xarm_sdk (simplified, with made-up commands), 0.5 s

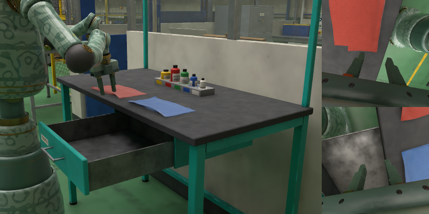R 331 -246 925, 14 0 -99, 99 1 14, 43. L 422 76 984, 0 0 -100, -100 0 0, 49. Base. Camera -307 -1533 1242, 56 79 -26, 82 -58 0
right.set_servo_cartesian([330.9, -246.1, 925.5, 171.8, 0.2, 90.5])
right.set_gripper_position(332)
left.set_servo_cartesian([421.9, 75.9, 984.1, 180.0, 0.0, -90.0])
left.set_gripper_position(376)
base.move(0.0, 0.0, 0.0)

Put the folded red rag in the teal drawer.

right.set_servo_cartesian([403.9, -162.8, 969.8, 177.8, 0.3, 91.4])
right.set_gripper_position(362)
left.set_servo_cartesian([421.9, 76.0, 984.0, 180.0, 0.0, -90.0])
